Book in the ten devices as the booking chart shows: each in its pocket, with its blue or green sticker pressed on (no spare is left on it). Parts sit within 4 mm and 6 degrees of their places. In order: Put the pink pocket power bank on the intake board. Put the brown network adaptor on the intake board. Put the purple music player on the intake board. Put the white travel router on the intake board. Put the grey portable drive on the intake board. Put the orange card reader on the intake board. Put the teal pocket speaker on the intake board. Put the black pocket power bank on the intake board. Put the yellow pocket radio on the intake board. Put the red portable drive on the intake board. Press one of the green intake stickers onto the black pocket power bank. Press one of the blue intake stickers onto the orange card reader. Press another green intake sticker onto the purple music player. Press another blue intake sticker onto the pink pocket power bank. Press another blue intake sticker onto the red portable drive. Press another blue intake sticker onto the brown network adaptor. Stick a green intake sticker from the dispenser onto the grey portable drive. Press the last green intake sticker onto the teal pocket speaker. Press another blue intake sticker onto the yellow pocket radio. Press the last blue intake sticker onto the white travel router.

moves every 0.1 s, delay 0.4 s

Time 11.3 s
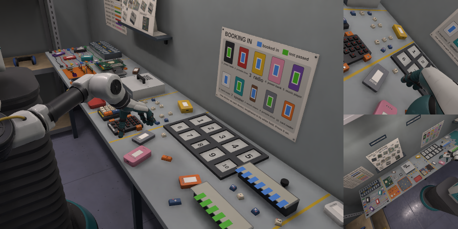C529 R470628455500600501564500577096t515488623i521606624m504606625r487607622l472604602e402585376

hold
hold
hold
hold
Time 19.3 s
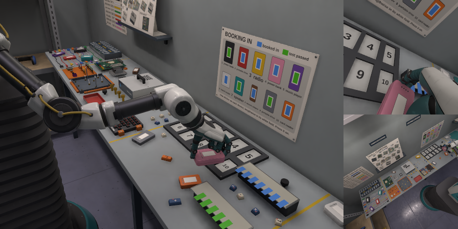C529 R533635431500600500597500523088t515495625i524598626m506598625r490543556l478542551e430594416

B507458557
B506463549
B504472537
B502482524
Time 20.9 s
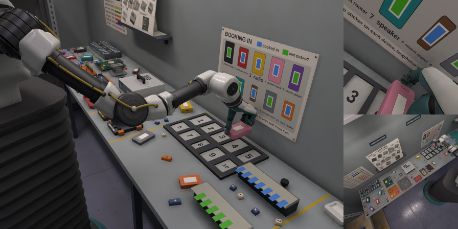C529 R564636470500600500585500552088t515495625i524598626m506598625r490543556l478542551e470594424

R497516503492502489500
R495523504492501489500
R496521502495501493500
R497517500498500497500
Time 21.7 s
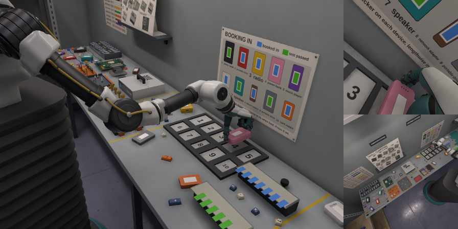C529 R563643470512599491586494551088t515495625i524598626m506598625r490543556l478542551e465600426

R497500500
R496499501
R495498501500500501500
R496498501499500502500
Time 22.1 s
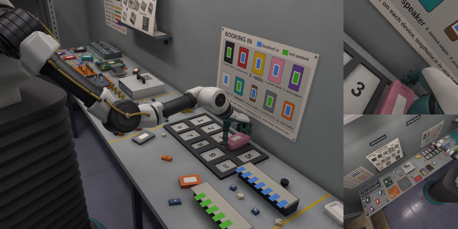C529 R564648470513599491586493551088t515495625i524598626m506598625r490543556l478542551e464601427

R497499501498500503500
R498499501499500504500
R499500501501500505500
R500500499504501506500
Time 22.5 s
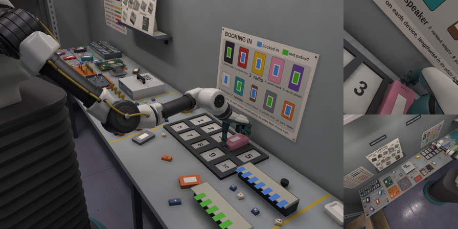C529 R563649471513599491586494551088t516495625i524598626m505598625r490543556l478542551e464601427

R501500497507501506500
R501499496507500504500
R500499497506500503500
R500498498
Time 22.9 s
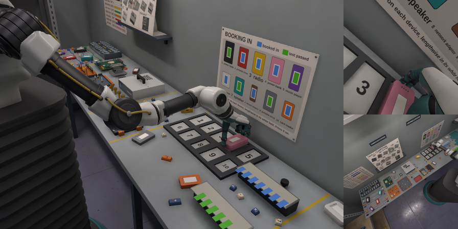C529 R562650471508599490586499551088t515495625i524598626m505598625r490543556l478542551e465599430

hold
R499497500501500500500
hold
hold
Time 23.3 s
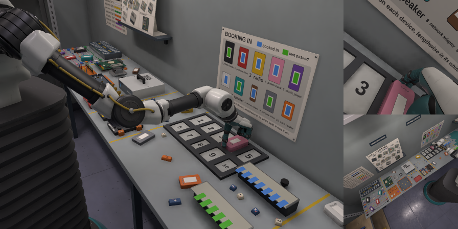C529 R563651470501600498586500551088t515495625i524598626m505598625r490543556l478542551e467597428

hold
Rt500524502i500487502m500487500
Rt499500500i500499500m500499500
Rt500498500i500502500m500502500
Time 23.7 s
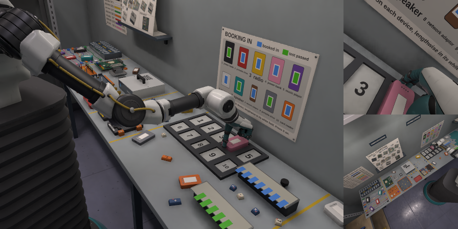C529 R563651470500600500586500551088t516495625i524598626m505598625r490543556l478542551e468597428

Rt500497500i500504500m500504500
Rt501497499i500506499m500508500r500499502l500499501
Rt500496499i500505499r500496504l500500503
Rt500497499m500504500r500499505l500499503
Rm501501500r500499503l501497504
Rr499501505l501498505
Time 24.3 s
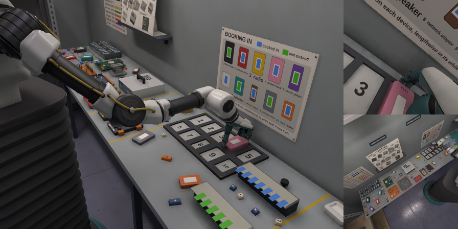C529 R563651470500600500586500551094t515491624i524601625m506600626r490543556l478542551e468596428

hold
Rl500501503
Rr500500502l500500502
hold
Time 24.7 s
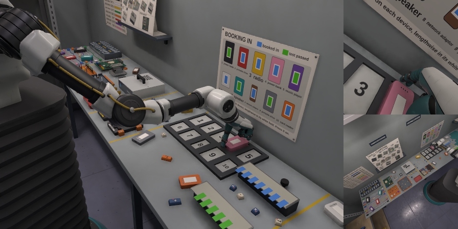C529 R563651470500600500586500551096t516488623i524606624m506607626r490541560l478540555e468596428

hold
Rr500499501
hold
hold
R498498500
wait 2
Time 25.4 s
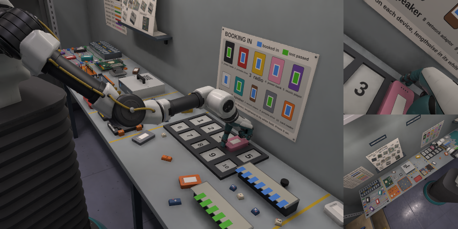C529 R563651470500600500586500551096t516488623i524606624m507607626r490540566l478539560e468596428

R498490500
R498475500500499500500
R494462503500497500500
R485457509500495500500
R472463519500493500500
R461474528500490500500
R453484534500488501500
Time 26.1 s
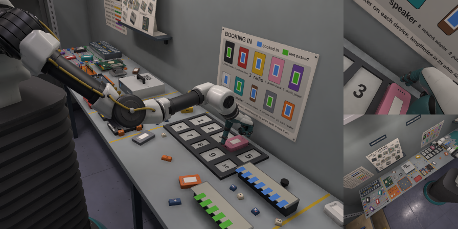C529 R563645470500600500586500551096t516488623i524606624m507607626r490540566l478539560e468596427

R450489536500488501500
R454491534500489501500
R461493528501490500500
R472494520501493500500
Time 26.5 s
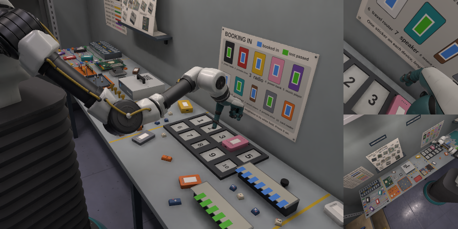C529 R552633478501600500580500561096t516488623i524606624m507607626r490540566l478539560e466598422

R485496509500496500500
hold
hold
hold
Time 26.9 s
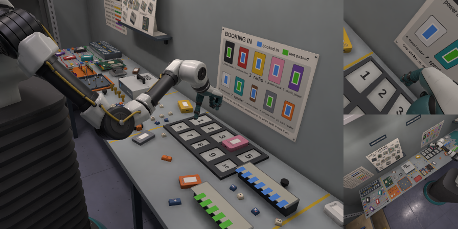C529 R535630491501600500570499571096t516488623i524606624m507607626r490540566l478539560e460605424

R499498500
B500501501
B503506509
B509517524
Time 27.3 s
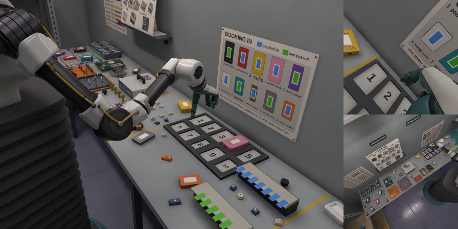C529 R533630492500600500568500573096t516488623i524606624m507607626r490540566l478539560e458606425

R498498503 B515529541
B519539554
B521546563
B522548566
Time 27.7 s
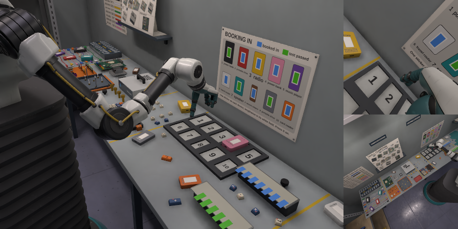C529 R531630496500600501567499574096t516488623i524606624m507607626r490540566l478539560e458606426

B521546565
B519541557
B515532544
B510520529
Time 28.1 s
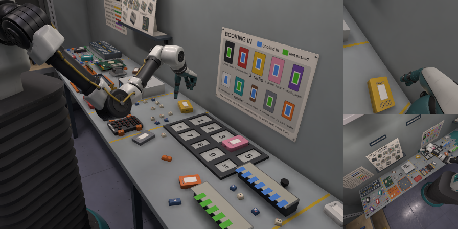C529 R511630541500600500554500584096t516488623i524606624m507607626r490540566l478539560e452606456

B504508514
B506505511
B515511523
B525521540
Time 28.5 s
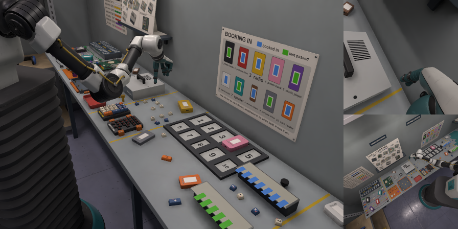C529 R486630579501600500540500592096t516488623i524606624m507607626r490540566l478539560e441606487

R493499510499500500500 B533529554
B539534563
B540536565
B538534562
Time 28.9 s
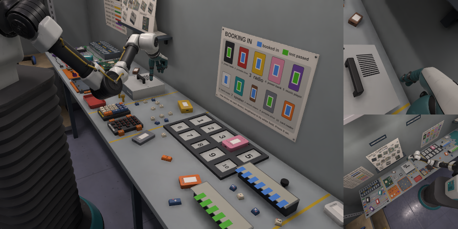C529 R480630589500600501534499594096t516488623i524606624m507607626r490540566l478539560e438605497

B533529555
B526523544
B516514527
hold
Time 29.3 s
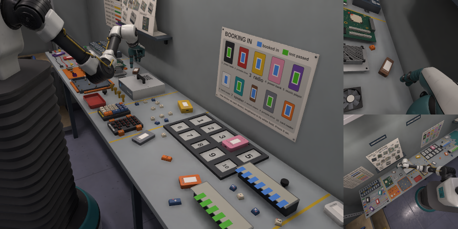C529 R445630636500600500516500599096t516488623i524606624m507607626r490540566l478539560e423606534

hold
hold
hold
hold
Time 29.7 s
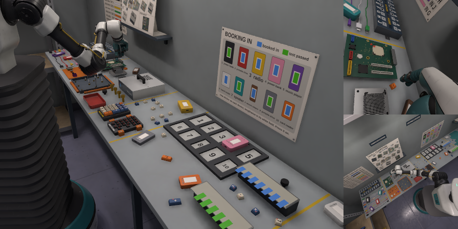C529 R422630658500600500505500600096t516488623i524606624m507607626r490540566l478539560e411605557

hold
hold
hold
hold
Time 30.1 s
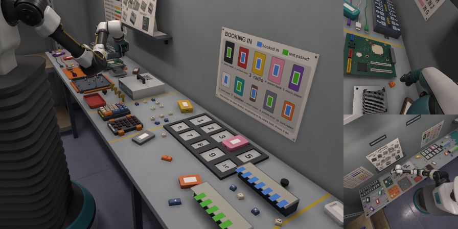C529 R424630656499600500505500600096t516488623i524606624m507607626r490540566l478539560e411605557

hold
hold
R507505503501501498500t499510501i500494501m500493499
R515512507502501497500t500510503i500497501m500497500
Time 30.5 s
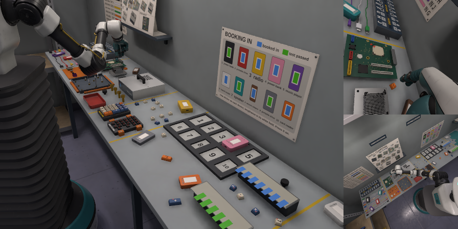C529 R423630657500600500505500600096t516488623i524606624m507607626r490540566l478539560e410606558

R521517509502501496500t500524503i499491503m500490501r500500498l501501498
R523517510503501496500t500503500i500495500m500494500r501500500l501500500
R523518510503502496500i500496500m500496500
R522518510503502496500m500499499r500500501
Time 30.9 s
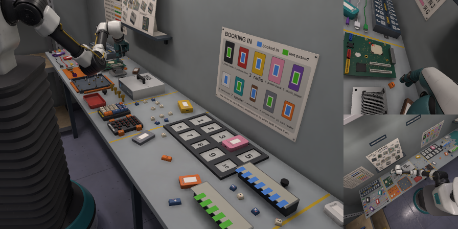C529 R425631658501600501506499600095t515493624i524602625m507603625r490540566l478539560e410606558

R522518510503502495500t500506500i500499500m500495500l500500499
R522518509503502495500t501522500i499491501m500487499r499500497l500500498
R520519508t500498500i500499500m500501500r500499500l500501500
R517518507500501501500i500502499m500505500r500500501l500500501
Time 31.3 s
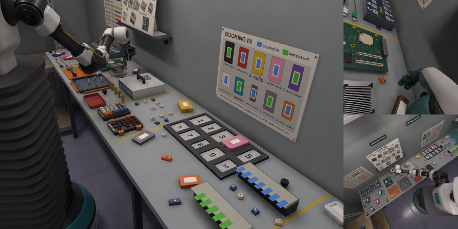C529 R434639662506600504507496600082t515500625i524596626m506597625r491540566l479539560e410604560

R511516505496500506500
R505513503494500510500
hold
R499500499499500503500
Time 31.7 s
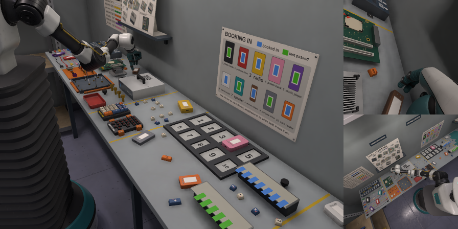C529 R443647666510599506509493599069t515508626i523593626m507591625r490540565l479539559e409603564

hold
hold
hold
Rt500503500i500494500m500495500
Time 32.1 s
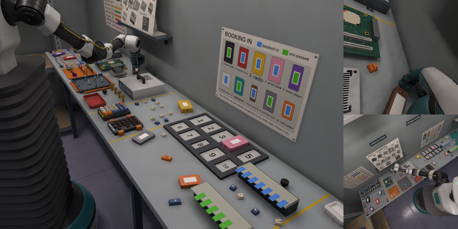C529 R445652668500600500510500600083t515498625i524596625m507596625r490540566l479539560e409597572

hold
Rt500503500i500495500m500495500
Rt500503499i500494500m500495500
Rm500495500
Rt500504500i500494500m500495500
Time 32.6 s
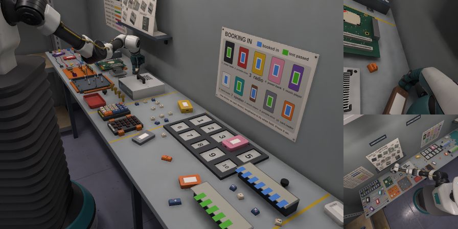C529 R445652668500600500509500600081t515499625i523595625m507595625r490540566l479539560e409597572

Rt499500500i501500500m500495500
Rt500510501i500496500m500497500
Rt501528498i499488499m500489498r500500497l500500498
Rt503545492i498479498m499482496l501500497
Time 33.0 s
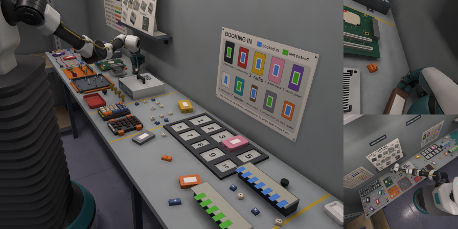C529 R445652668500600500509500600070t515502624i524587625m506588625r490540566l479539560e409597572

R497494497501500498500t504549489i498476497m499477495r500500497
R494486496503500495500i498474496m499476494r500500497l501501497
R489478493503500495500r500500497
R485474490501500498500r500500497l501500498
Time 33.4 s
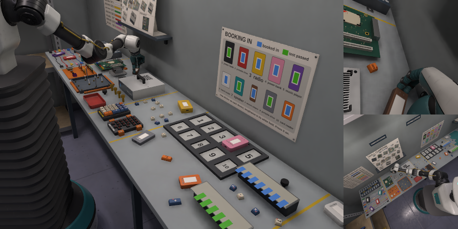C529 R445652668500600500509500600067t515504624i524586625m507586625r490540566l478539559e409597572

R483473489499500501500r500500497l500500498
R482472489498500503500
R483471484498500504500t503548488r500501497l500500498
R486470474498500503500
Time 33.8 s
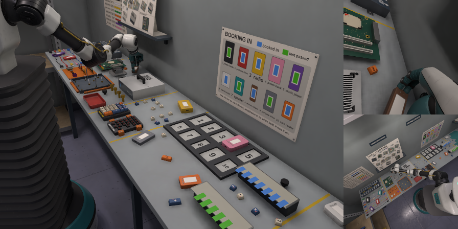C529 R443648667505600503509496599065t515506625i523586625m506586625r490540561l479540555e409600567

R492471462l500501498
R497473453499500501500
R499477453r499501499
R499481460
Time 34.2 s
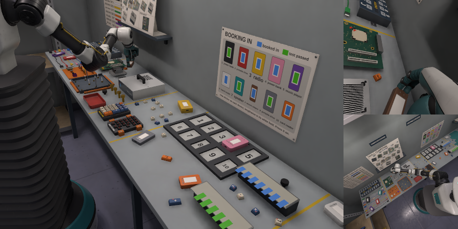C529 R437638662502600502510498600065t515506625i523586625m506586625r490540559l479540553e412602561

R499486472
Rr500502499l500501499
R499497497
hold
